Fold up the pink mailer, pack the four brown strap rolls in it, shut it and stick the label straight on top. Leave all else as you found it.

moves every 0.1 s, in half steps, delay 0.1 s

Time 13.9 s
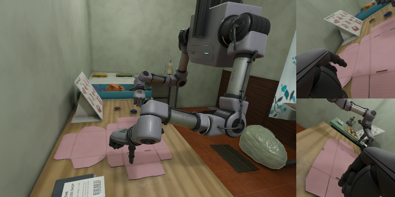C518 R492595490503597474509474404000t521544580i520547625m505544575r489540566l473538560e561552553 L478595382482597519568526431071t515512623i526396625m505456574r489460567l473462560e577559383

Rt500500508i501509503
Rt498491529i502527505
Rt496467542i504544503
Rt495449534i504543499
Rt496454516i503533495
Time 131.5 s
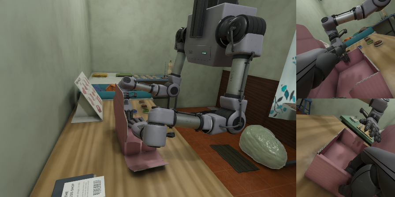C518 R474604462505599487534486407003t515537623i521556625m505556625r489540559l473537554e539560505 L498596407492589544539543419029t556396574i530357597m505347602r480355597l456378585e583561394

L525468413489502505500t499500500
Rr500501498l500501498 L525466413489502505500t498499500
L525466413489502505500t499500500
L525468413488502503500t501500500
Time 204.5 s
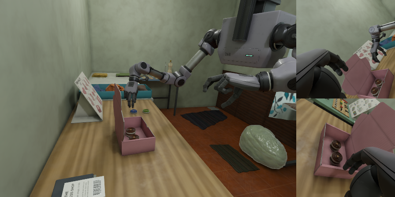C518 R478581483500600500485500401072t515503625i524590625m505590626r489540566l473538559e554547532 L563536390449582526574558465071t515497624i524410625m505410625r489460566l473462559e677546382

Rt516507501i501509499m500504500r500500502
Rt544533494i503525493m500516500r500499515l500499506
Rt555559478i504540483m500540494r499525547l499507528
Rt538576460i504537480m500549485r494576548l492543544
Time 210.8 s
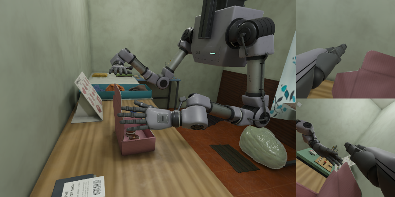C518 R466544449513583445519444420029t556604575i530643597m505653602r480644598l456622585e523550516 L494564396435546561576536554029t556396575i530356597m505347602r480355597l456378585e619560410

hold
hold
hold
R496514469 L500502500
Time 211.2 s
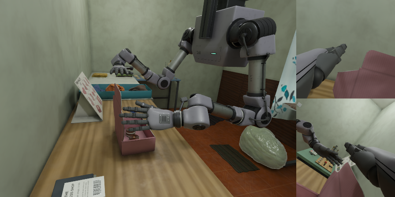C518 R467545449513583445519444420029t556604575i530643597m505653602r480644598l456622585e523550516 L495564396435546561576536554029t556396575i530356597m505347602r480355597l456378585e620560410

R493530437
R492536417
R493532428
R495520456
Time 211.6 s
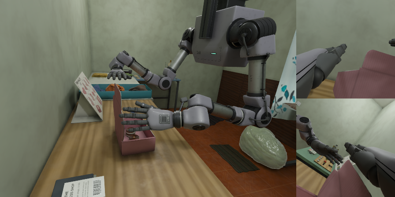C518 R466550438514583445519444420029t556604575i530643597m505653602r480644598l456622585e524549505 L495564396435546561576536554029t556396575i530356597m505347602r480355597l456378585e620560410

R499508483
hold
hold
hold
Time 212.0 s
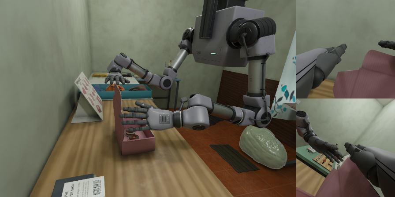C518 R465552433513583446519444419029t556604575i530643597m505653602r480644598l456622585e525548500 L495564396435546561576536554029t556396575i530356597m505347602r480355597l456378585e620560410

hold
L503500501
hold
hold
hold
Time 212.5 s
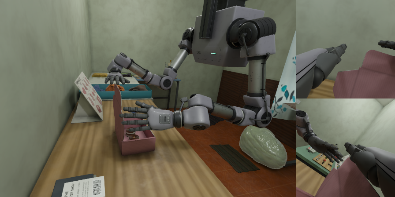C518 R465552433513583445519444419029t556604575i530643597m505653602r480644598l456622585e525548500 L495564396435546561576536554029t556396575i530356597m505347602r480355597l456378585e620560410

R502520499
R504538500
R512536503499500503500
R519524507499502507500
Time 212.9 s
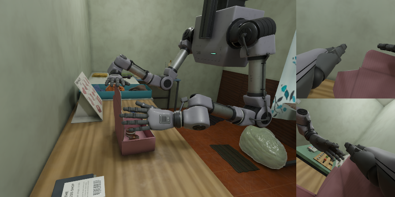C518 R466556433513583445519444420029t556604575i530643597m505653602r480644598l456622585e526549501 L495564396435546561576536554029t556396575i530356597m505347602r480355597l456378585e620560410

R523516507498502510500
R526516508497502512500
R527520511496502515500
R529524511497502517500
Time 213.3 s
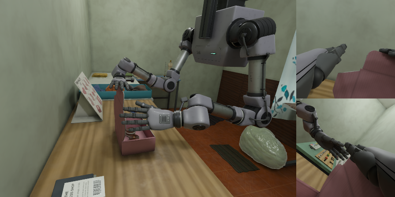C518 R470559434506583444523444420030t556604575i530643597m505654601r480644598l456622585e533552501 L495564396435546561576536554029t556396575i530356597m505347602r480355597l456378585e620560410

R532532512496502520500
R535540513494502520500m500497503
R532554512493502523500m500497504
R527566510492502526500
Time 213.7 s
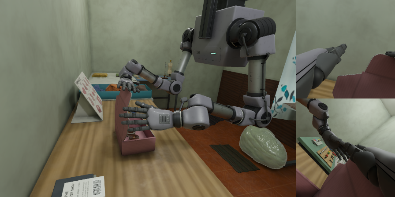C518 R475562437492581441531446421031t556604575i530643597m505656598r480644598l456622585e543556502 L495564396435546561576536554029t556396575i530356597m505347602r480355597l456378585e620560410

R516568506491504528500
R504562503490504531500m500495507
R490558498491504533500m500494507 L500500500
R480554494493504536500m500495507
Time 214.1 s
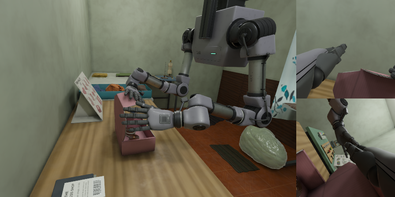C518 R478574438474573437540449424031t556604575i530643597m505657598r480644598l456622585e554560506 L495564396435546561576536554029t556396575i530356597m505347602r480355597l456378585e620560410

R470550492494506538500
R473538495495506536500m500495506
R508494512497504521500
R548454533
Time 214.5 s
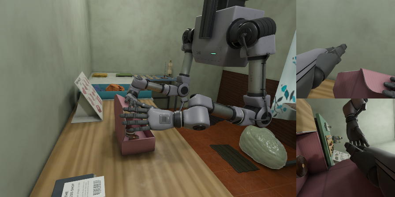C518 R472582436454559434550456426031t556604575i530643597m505656600r480644598l456622585e556560509 L495564396435546561576536554029t556396575i530356597m505347602r480355597l456378585e620560410

R564436547498504492500m500497503
R556442553494506483500m500501498
R534458553489510476500m500502497
R514478549486514471500m500503497
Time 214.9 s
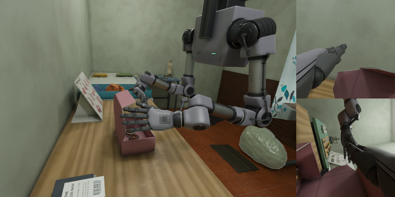C518 R484570447454559434545451425028t556604575i530643597m505651605r480644598l456622585e569562519 L495564396435546561576536554029t556396575i530356597m505347602r480355597l456378585e620560410

R503490545485516467500m500502498
R499492545485516467500
R499494545485516467500
R499494545485516467500
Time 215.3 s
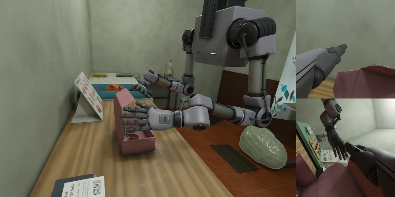C518 R484568455460562432526437427029t556604575i530643597m505653602r480644598l456622585e570562531 L495564396435546561576536554029t556396575i530356597m505347602r480355597l456378585e620560410

R501494544486516469500
R501494544486516469500
R500494542486516469500
R496494539484516470500
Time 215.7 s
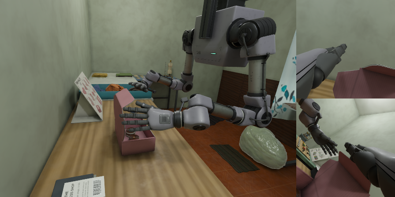C518 R485567465467563430501426433029t556604575i530643597m505654602r480644598l456622585e571559547 L495564396435546561576536554029t556396575i530356597m505347602r480355597l456378585e620560410

R495496536484516470500
R493496532486516469500
R491496524486514469500
R487496519486516469500
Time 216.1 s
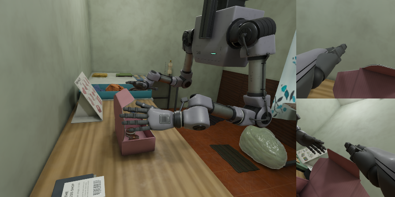C518 R484566472473562426476422442029t556604575i530643597m505654602r480644598l456622585e572555559 L495564396435546561576536554029t556396575i530356597m505347602r480355597l456378585e620560410

R484498512486516469500
R483498506486516469500
R478500501486516469500
R478500499486516469500
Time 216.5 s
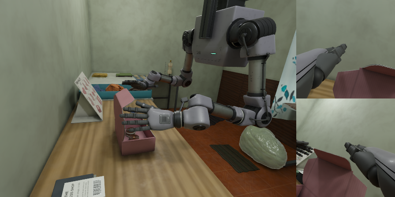C518 R481565475479560422452425455029t556604575i530643597m505654602r480644598l456622585e573554561 L495564396435546561576536554029t556396575i530356597m505347602r480355597l456378585e620560410

R476500496486516469500
R476500496486516469500
R476500496486516469500
R476500496486516469500 L496500502
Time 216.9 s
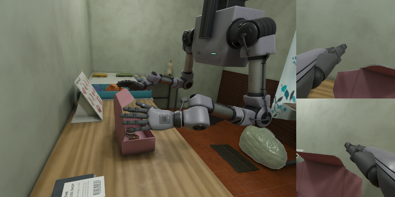C518 R476565474484555418431434469029t556604575i530643597m505654602r480644598l456622585e574557554 L495564396435546561576536554029t556396575i530356597m505347602r480355597l456378585e620560410

R476500496486516469500 L475500512
R475500494486516469500 L451500523
R470498488487516468500 L438498529
R465498472487516468500 L442500527
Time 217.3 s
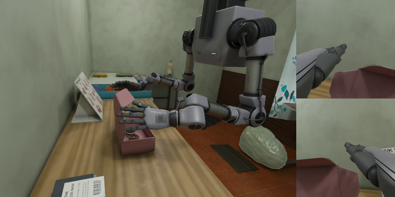C518 R471565473486550414415450485029t556604575i530643597m505654602r480644598l456622585e575559545 L490565398435546561576536555029t556396575i530356597m505347602r480355597l456378585e614562415

R459500442490512478500 L464500517
R457500423496506491500
R473500442
R489500476500500500500
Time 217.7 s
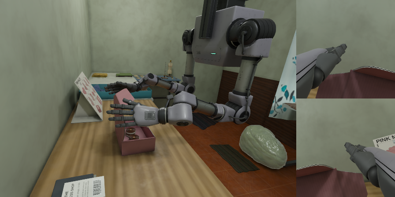C518 R463564463487546412407464495029t556604575i530643597m505654602r480644598l456622585e570562524 L482565402435546561576536554029t556396575i530356597m505347602r480355597l456378585e605562421

L501500502
hold
hold
hold
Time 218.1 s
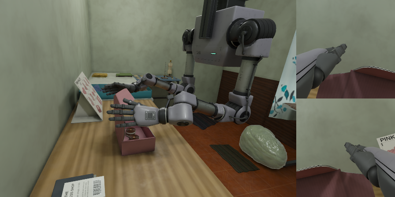C518 R461565460487546412407464495029t556604575i530643597m505654602r480644598l456622585e569562521 L482564402435546561576536554029t556396575i530356597m505347602r480355597l456378585e605562421

R503500501
R503500501
hold
hold
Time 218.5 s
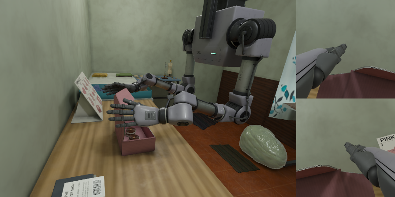C518 R462565460487546412407464495029t556604575i530643597m505654602r480644598l456622585e569562521 L482564402435546561576536554029t556396575i530356597m505347602r480355597l456378585e605562421

R508512485 L495512518
R515522471500502500500 L491524533500502500500
R519526469 L492526535
R516520477 L497520526
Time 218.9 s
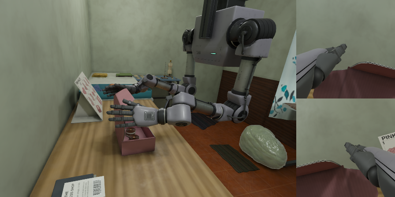C518 R463567457487546412407464495029t556604575i530643597m505654602r480644598l456622585e571562517 L481567405435546561576536554029t556396575i530356597m505347602r480355597l456378585e604562425

R516514486499500498500 L505514520501500502500
R517510494 L510510517503500501500
R521510497496500497500 L517510517
R525510497 L519510517505500497500l500501501
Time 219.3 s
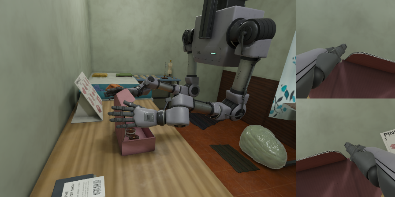C518 R467570454486545412407463496029t556604575i530643597m505654602r480646596l455623584e576561513 L482569410434545561575537554029t556396575i530356597m505347602r480353594l456378585e605562430

R528510498496498495500l500499501 L521510517508502498500l500501501
R528508498492496493500 L522510518511502499500
R528504498485494487500 L522506518517504499500r500503505
R528500498482494484500l501497504 L520502519523506498500l500501502
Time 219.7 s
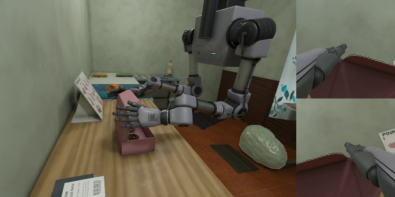C518 R471570455485543411407464498029t556604575i530643597m505654602r480647595l455624583e580561513 L485570412434543561575536556029t556396575i530356597m505347602r480352594l456378585e608561432

R520502495r500497504 L513504514519506498500r501505506l500501502
R510506493492496493500 L503506512513504499500
Rr500497505l501496505 L498508510r501505506
R505508491r500496505l501496505 Lr501505506
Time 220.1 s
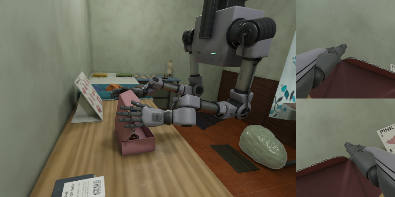C518 R474568455488538408405468500029t556604575i530643597m505654602r480646595l455623583e583560516 L488568413434538565575532558029t556396575i530356597m505347602r480355596l456377584e611561432

Rl501496505
Rr501495505
hold
Rl501498502
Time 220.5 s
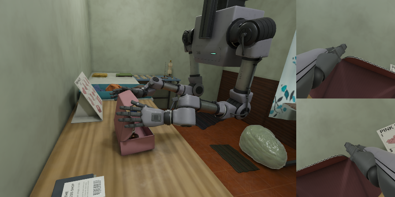C518 R474569455488538408405468500029t556604575i530643597m505654602r480644598l456621586e583560515 L488568414434538565575532558029t556396575i530356597m505347602r480356599l456378586e611561432

R503506492r500498502
Rr500500501
R506504493494494492500l500499501 L501506506510504498500
R514496496484494485500 L510498511521506497500r500502502
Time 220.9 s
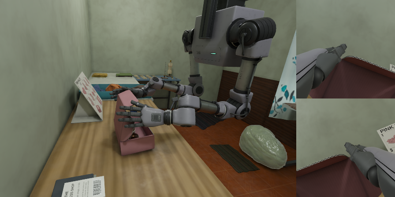C518 R474568455488537408405469499029t556604575i530643597m505654602r480644598l456621587e583560515 L488568414434538565575531558029t556396575i530356597m505347602r480356599l456378586e611561432

R520490495476494478500r500498502 L515490513533506495500
R518486496475496470500r500499501 L512486512540504492500
R511482495475496465500r500499501l500499500 L504484509541502489500
R506480495474498464500l500500499 L502482508542502487500r500500501
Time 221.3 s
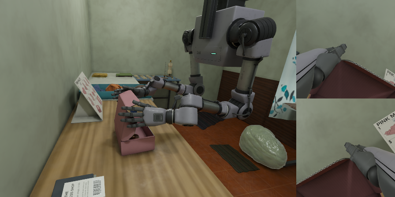C518 R477565455494526404401484501029t556604575i530643597m505654602r480644598l456621587e584560516 L491565415436526573577516562029t556396575i530356597m505347602r480357600l456378586e613561432

R505482496474500464500l500499500 L502482508542502487500r500499500l500501500
R502484495476498463500l500499501 L499482503542502485500
R496484497479498464500l500500501 L496482500539502484500r500499498l500500499
R495484498480498463500l500501500 L493484499539502484500r500500499l500501501
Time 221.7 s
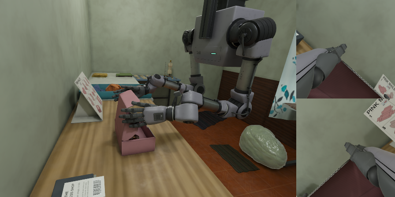C518 R478560454499511401400509502029t556604575i530643597m505654602r480644599l456620586e584560515 L491560416438511578577491563029t556396575i530356597m505347602r480356599l456379586e613561433

R495484498480498463500r500501499l500500501 L495484498537502485500l500500501
R492484497479498465500l500500501 L494484496536502483500l500500501
R490484498478496468500l500500501 L491484495535502486500r500497496
R486486498477496469500 L488486493537504489500l500501502
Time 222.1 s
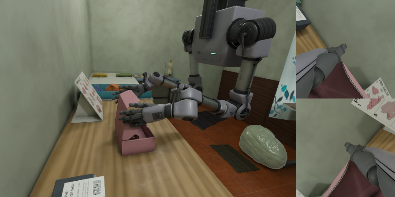C518 R476556454501497400406533498029t556604575i530643597m505654602r480644598l455623584e581561515 L490556415439498580575466556029t556396575i530356597m505347602r480359602l455377584e610561431

R481486498476496472500 L485486492537504494500
R479486497475496474500l501497504 L481486489538504496500
R479486499473496475500r500501499l501496504 L481486491538504496500r500498497l500502502
R479486497472496473500r500499501l501496504 L481486491538504496500r500498497l501502503
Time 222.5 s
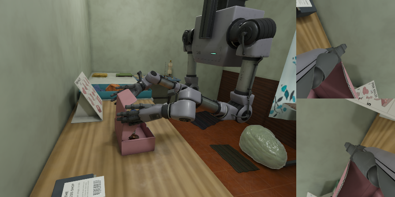C518 R472553454501482402414550490029t556604575i530643597m505654602r480647595l455623584e575562519 L487553413440481578574451545029t556396575i530356597m505347602r480356599l455376583e608562424

R482486495476496476500r500497504l501497503 L484486494536506496500
R492490493482496486500r501494507l500498502 L489490501r500499498
L495496504513504500500l501503503
R503498492r501491510 L497498508r500501500
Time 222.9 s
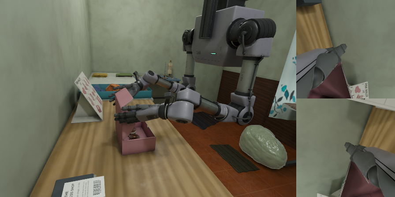C518 R469551455499471404420558483029t556604575i530643597m505654602r479651590l456623584e571562522 L484550410440471575573442536029t556396575i530356597m505347602r480353594l455376583e606562419

Rr501491511 Lr500501500l501503503
Rr501490512 Lr500501500l501504504
Rr501490512 Lr500501499
R506500493r501489513l501498503 L501500511r500500498
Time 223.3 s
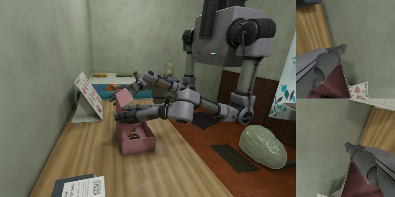C518 R469551455499471404420558484029t556604575i530643597m505654602r479649591l456622585e571562522 L484551410440471575573442536029t556396575i530356597m505347602r480353594l455377584e606562419

R513504499 L505504515r500500498l501504504
R519508502494498496500r501489513 L510508517507506501500r500500498
R522506501493498494500r501490511l500499501 L515508517508506498500r500500497l501504504
R526508499495496494500r501490511 L519510517r500499497
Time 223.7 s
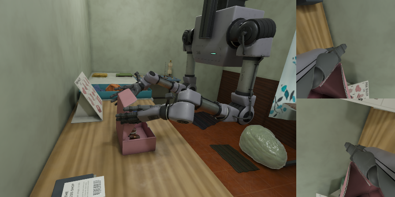C518 R471552456498472404420558485029t556604575i530643597m505654602r480646596l456621587e573562523 L486552412441471575573442536029t556396575i530356597m505347602r479351593l456378585e608562420

R534512502497494493500 L527512520507506497500r500499497
R538518502500494496500r501492508 L532516520502506495500r500504503
R540524501503492496500 L532522520497508495500
R539528499508488498500l500499500 L531528523495510494500r501507508l501502503
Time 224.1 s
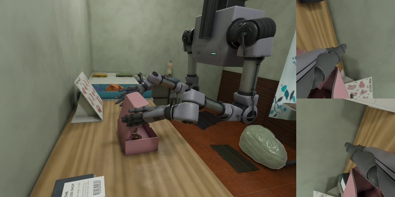C518 R477554458499474403421560485029t556604575i530643597m505654602r480640602l456621586e578562525 L492554415441475577572440535029t556396575i530356597m505347602r479350589l456380586e613562422

R539530497513486500500l500499500 L529530524489514492500r500503505
R538530496519482502500l500499500 L528532527485518492500r500502505
R534530493520480504500l500500501 L523530527481520493500r500502504
R532530494523480507500l500501500 L522530527479520492500l500501501
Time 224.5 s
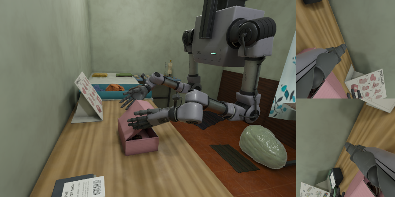C518 R485561458509488401421560486029t556604575i530643597m505654602r481638605l456622584e582561526 L498561419448488584572441536029t556396575i530356597m505347602r480353593l456380587e616561423

R531532495521480508500r500500501l500499501 L521532526481520491500r500503504
R527536496517484503500r500501499l501497503 L519536522485516492500l500501501
R523542498510490498500r500502498 L518542516495510494500r500502504l500501502
R518536500r500504496 L514538511504504494500r500502503l500501502
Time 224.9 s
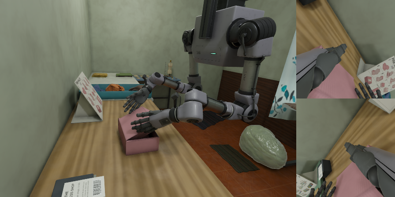C518 R491568457520504402420558486029t556604575i530643597m505654602r481638605l455623583e583561524 L502568423457505590573443538029t556396575i530356597m505347602r480355596l456378585e616561425

R512522501500498496500l501497503 L509524509
R503508505r500504495l501497504 L505510502l501503504
R496502515r500505495 L507504490
R494502525r499506494 L510504478
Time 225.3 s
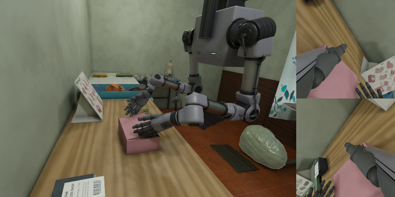C518 R492572458521505402421559486029t556604575i530643597m505654602r481639603l455623583e584561525 L504572423457505590572442537029t556396575i530356597m505347602r480358600l455376583e618561425

R492500530r499506493l501496505 L511502473r500498498l501502503
R487490537r499505493l500501500 L513488463l500501500
R478464548r500501498 L512464450r500498497l500499499
R473444555r500499500l500502498 L510444440r500498498l500500499
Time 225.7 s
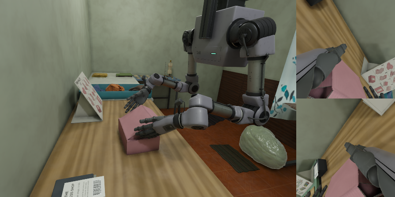C518 R490570465521504402421560485029t556604575i530643597m505654602r480644598l456621587e580561536 L506570416458504591572440536029t556396575i530356597m505347602r480357599l456379587e621560415

R471434556 L510434436r500499499l500501500
R477446544r500499500 L509446449l500499499
R489472523r500503496l500499500 L504472476
hold
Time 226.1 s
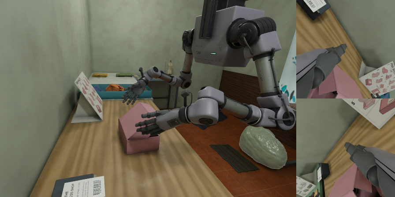C518 R484559475521505402421560485029t556604575i530643597m505654602r480640603l456621587e571556557 L508559404458504591572440536029t556396575i530356597m505347602r480355597l456378586e627555392

Rl500499500 Ll500499499
Rl499503496 Ll500499498
hold
hold
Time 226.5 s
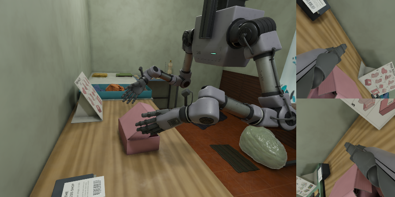C518 R484558476521504402421560485029t556604575i530643597m505654602r480641602l457619590e570555559 L508558404458503591572440536029t556396575i530356597m505347602r480355598l456378585e627554390

Rt509494503i499496505m500498502r500499500 Ll500499499
Rt522470518i499490511m500488510r502483512l501496503
Rt516440537i497475521m500476518r506434515l508465516
Rt485416545i496468522m500463519r508405483l515428500 Ll500499498
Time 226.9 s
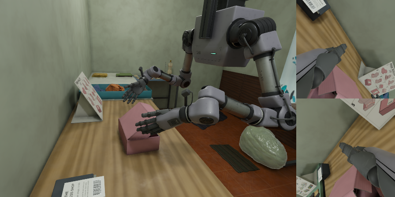C518 R484558476521504402421560485037t571589584i529637604m505646608r481631611l457616592e570555559 L508558404458503591572440536029t556396575i530356597m505347602r480355598l456378585e627554390

Rt446412533m500465513r506423454l515426469
Rt444440514i498485507r502464449l509455458
Rt466468501i499494503m500490502 Ll500499499
Rt487487497
